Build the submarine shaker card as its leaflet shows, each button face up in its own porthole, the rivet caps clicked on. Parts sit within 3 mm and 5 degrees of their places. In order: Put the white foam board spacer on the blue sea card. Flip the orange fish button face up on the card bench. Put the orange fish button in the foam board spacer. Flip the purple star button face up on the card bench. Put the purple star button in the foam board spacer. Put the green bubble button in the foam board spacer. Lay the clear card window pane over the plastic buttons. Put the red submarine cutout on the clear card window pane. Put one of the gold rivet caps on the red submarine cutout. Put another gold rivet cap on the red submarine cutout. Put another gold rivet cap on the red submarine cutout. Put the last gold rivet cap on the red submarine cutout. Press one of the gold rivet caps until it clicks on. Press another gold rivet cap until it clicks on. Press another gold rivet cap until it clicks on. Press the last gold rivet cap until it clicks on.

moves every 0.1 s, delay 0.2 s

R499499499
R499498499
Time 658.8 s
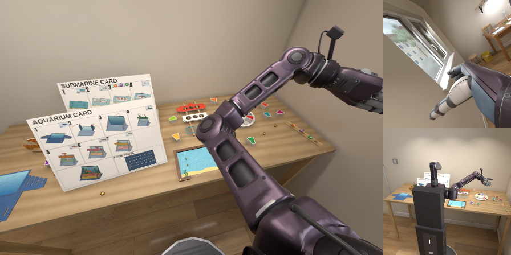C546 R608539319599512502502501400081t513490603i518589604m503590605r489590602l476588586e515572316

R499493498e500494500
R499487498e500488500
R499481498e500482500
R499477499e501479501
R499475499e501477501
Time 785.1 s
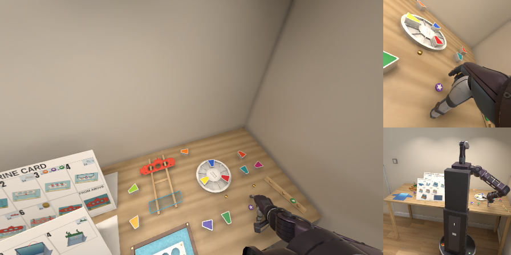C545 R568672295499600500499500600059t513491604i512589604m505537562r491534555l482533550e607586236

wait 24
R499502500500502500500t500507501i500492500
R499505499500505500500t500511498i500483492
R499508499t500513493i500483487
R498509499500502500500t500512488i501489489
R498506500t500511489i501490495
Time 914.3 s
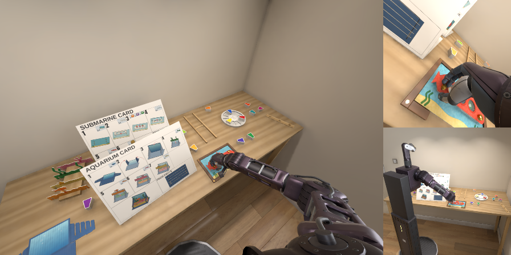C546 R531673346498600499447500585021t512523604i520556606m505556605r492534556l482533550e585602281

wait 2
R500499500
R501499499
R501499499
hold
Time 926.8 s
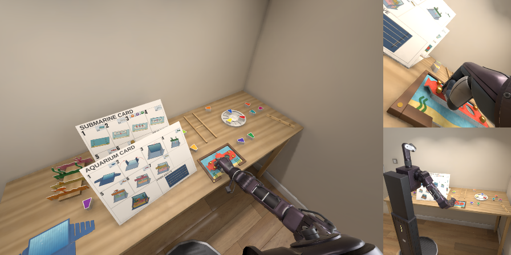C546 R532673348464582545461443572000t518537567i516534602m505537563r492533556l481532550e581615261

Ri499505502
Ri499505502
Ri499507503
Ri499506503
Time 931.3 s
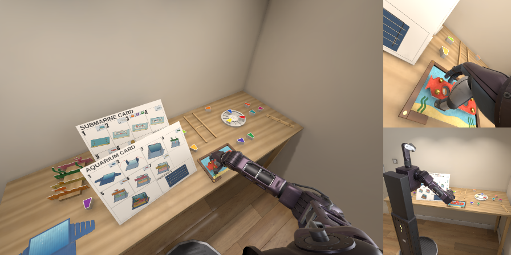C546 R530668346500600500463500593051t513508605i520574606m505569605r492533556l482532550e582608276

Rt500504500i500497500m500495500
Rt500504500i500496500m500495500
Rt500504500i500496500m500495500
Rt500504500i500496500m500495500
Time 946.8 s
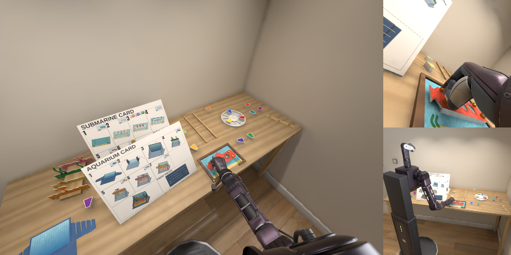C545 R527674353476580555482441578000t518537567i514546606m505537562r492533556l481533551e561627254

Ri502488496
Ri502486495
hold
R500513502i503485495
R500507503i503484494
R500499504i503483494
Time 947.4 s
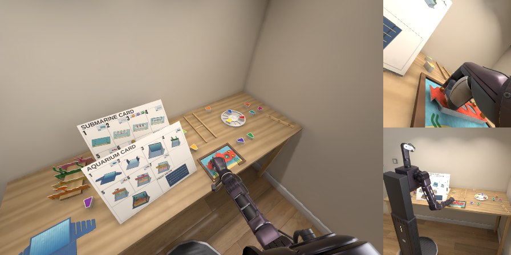C545 R527674353476580555482440578000t518537567i513547606m505537562r492533556l481533551e560627254

R498493504i501486495
R500489503i501488495
R508490505i502491496
R517494511i499500500
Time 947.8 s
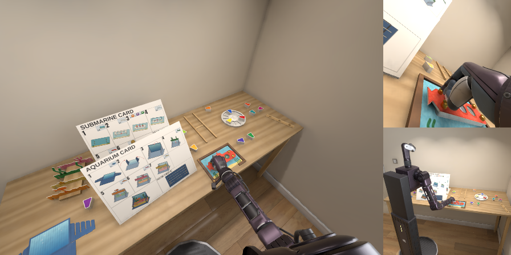C546 R527672353477581553481442580000t518537567i515537603m505537562r492533556l481533551e562627253

R527499517i498503501
R534500522i499505502
R538500524i499504502
R538499524
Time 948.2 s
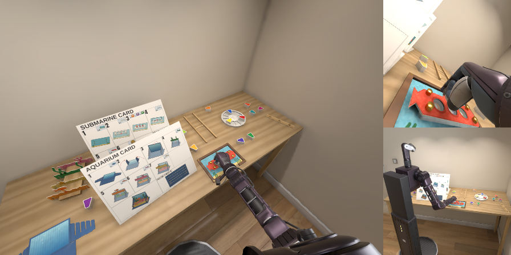C545 R533670357477582553481443580000t518536568i515536603m505537562r492533556l481533551e568624257

R534499522
R529499519
R521501513
R513503508
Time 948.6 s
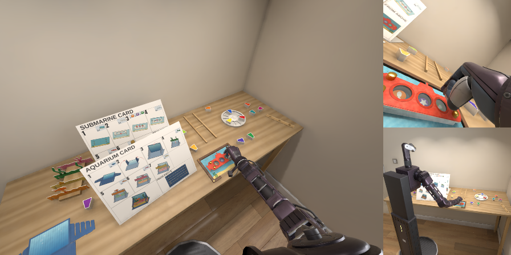C546 R549670367477581553481443580000t518537567i515539604m505537562r492533556l481533551e574617268

R506502503
R501501500
hold
hold
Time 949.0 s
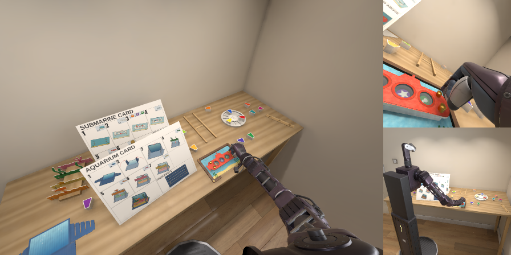C546 R556671371477581553481443580000t518537567i515539604m505537562r492533556l481533551e575614273

hold
R499501500
R498502500
R498503500
R499504499
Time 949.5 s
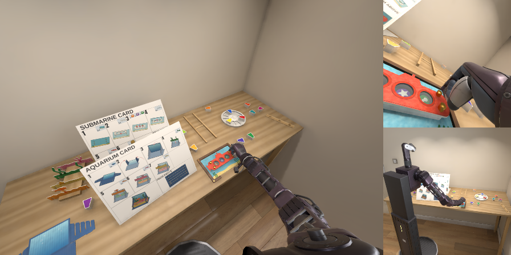C546 R556671371477582553481443580000t518537567i515539604m505537562r492533556l481533551e575614274

R500505498
R500506497
R500507497i500502501
R500509497
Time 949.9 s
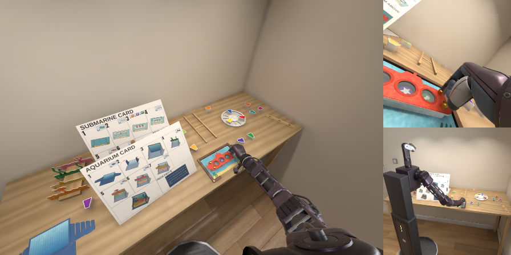C546 R556673371477581553481442580000t518537567i515539604m505537562r492533556l481533551e573615274

hold
Ri500497499
Ri500497499
Ri500496499
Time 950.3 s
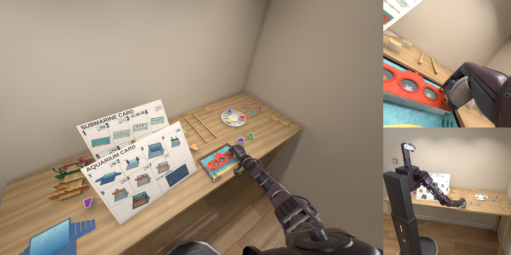C545 R556673371476581554482442579000t518537567i514544606m505537562r492533556l481533551e573615275

Ri501494498
hold
R499507499i501495499
R499509498i501492498
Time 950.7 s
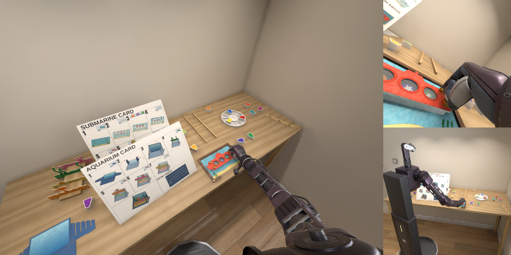C545 R556673371476581554482442579000t518537567i514544606m505537562r492533556l481533551e573615275

R500512496
R500514496
R500516496i502489497
Ri502488496
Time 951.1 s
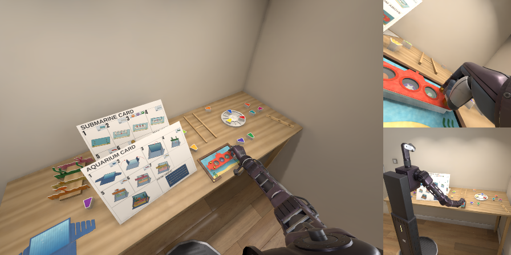C545 R556674371476580554482441579000t518537567i513546606m505537562r492533556l481533551e572616275

Ri502486495
hold
Ri502488496
Ri502487496
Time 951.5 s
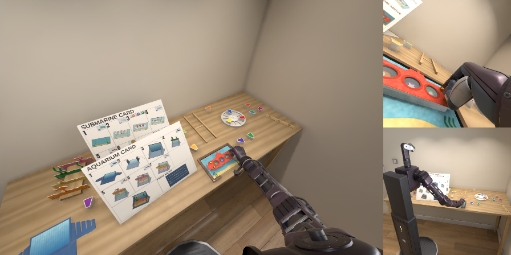C545 R556674371476580555482440578000t518537567i513546606m505537562r492533556l481533551e572616276

Ri502486495
R500513499i503485495
R499507502i503482493
R499500505i503480492
R498493505i501483493
R499489500i501485493
R504490490i502490495
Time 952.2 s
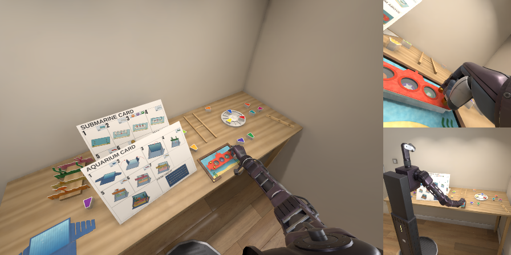C545 R556673371476581554482442579000t518537567i516542605m505537562r492533556l481533551e573615275

R509494483i500499500
R510500482i499505502
R508503487i499506503
R504503493i499506502
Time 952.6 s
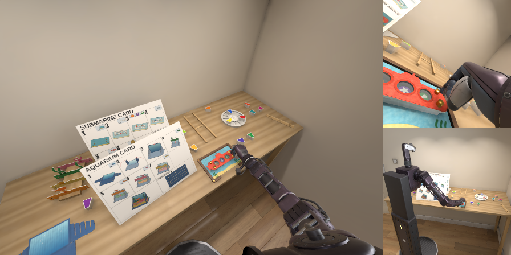C546 R558670368477582553481443580000t518536568i516532601m505537562r492533556l481533551e578614270

hold
hold
Ri500499500
Ri500499500
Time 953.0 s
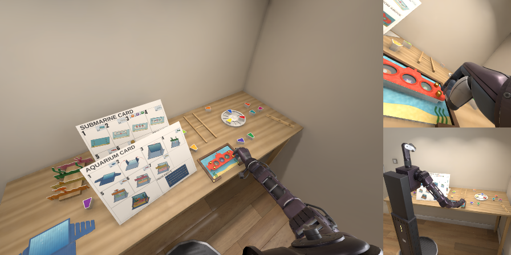C546 R560671364477582553481443580000t518537567i515539604m505537562r492533556l481533551e579614267

Ri500500501
Ri500502501
Ri500502501
hold
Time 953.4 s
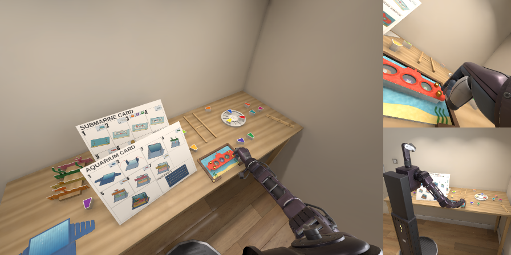C546 R560671364477581553481443580000t518537567i515538604m505537562r492533556l481533551e579614267

R499500498
hold
R498502498
R498504499
R499505498
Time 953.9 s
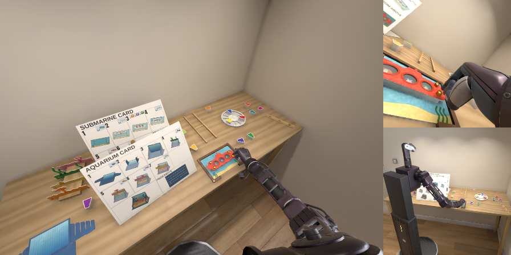C546 R560671364477582553481443580000t518537567i515540605m505537562r492533556l481533551e579614267

R500506498
R500507497
R500508497
R500508497i500497499
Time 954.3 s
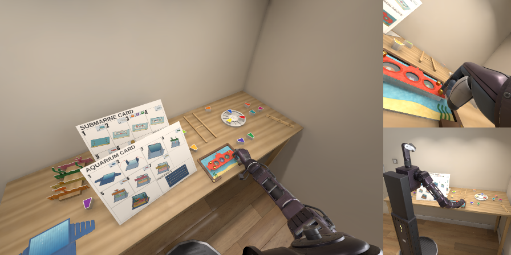C545 R560673364477581553481442580000t518537567i515542605m505537562r492533556l481533551e578615267

hold
hold
hold
R499509499i501493498
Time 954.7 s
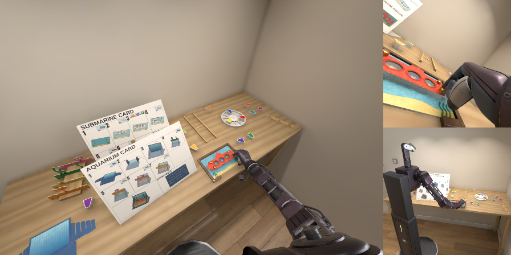C545 R560673363476581554482442579000t518537567i514545606m505537562r492533556l481533551e578616267

R499511499e492505501
R500514498i501492497
R500515497i501491497
Ri502488496
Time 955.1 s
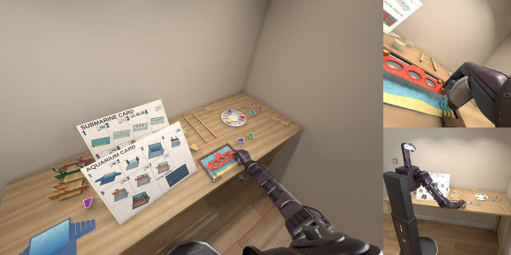C545 R560674363476581554482441579000t518537567i514545606m505537562r492533556l481533551e577616268

Ri502485495
Ri503483495
Ri503482494
Ri503482494
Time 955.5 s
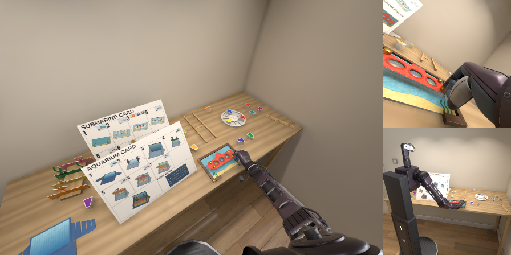C545 R561674363476580555482441578000t518537567i513549607m505537562r492533556l481533551e576617268

hold
R500512499i503485495
R500502499i503484494
R500488498i503483494
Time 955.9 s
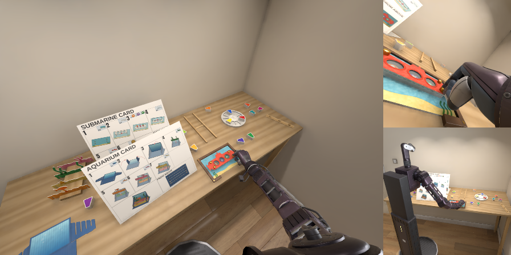C545 R561674364476580555482440578000t518537567i513546606m505537562r492533556l481533551e576617268

R501470493498501501500i501483493
R503455487499503503500i500494497
R504453482499503504500i499504502
R505459481499503505500
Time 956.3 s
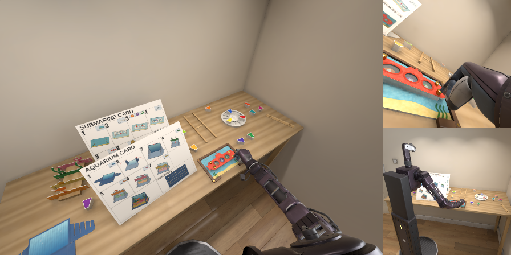C546 R561668361477581553482443580000t518537568i516533602m505537562r492533556l481533551e582614262

R504469485499503504500i499503501
R502480490499502503500i499503501
R501490496i499504501
Ri500503501
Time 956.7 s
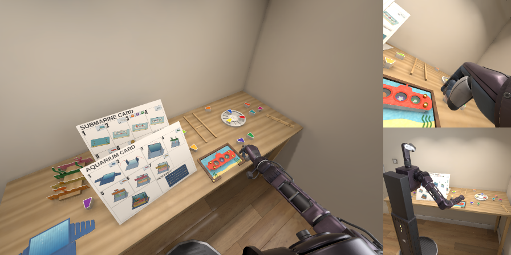C545 R563652355474581553490443582000t518537567i515537603m505537562r492533556l481533551e592607253

hold
R499500500
Ri500499500
Rt500500507i499506502m500500504
Rt498493525i499522504m499503518r500499510l501498504
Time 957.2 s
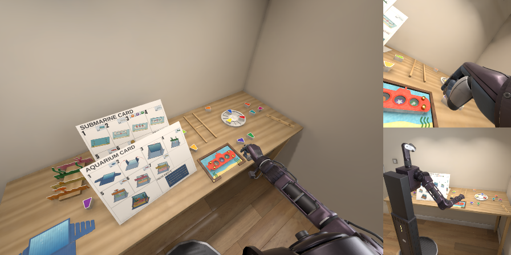C546 R563649353474581553491443582000t518537567i515540604m505537562r492533556l481533551e594605251

Rt496472535i501534503m498522536r499509532l501501522
Rt496457528i502540498m498544537r497539545l498521538
Rt497462512i504528496m499544522r498554534l494551531
Rt499479501r499546513l494550514
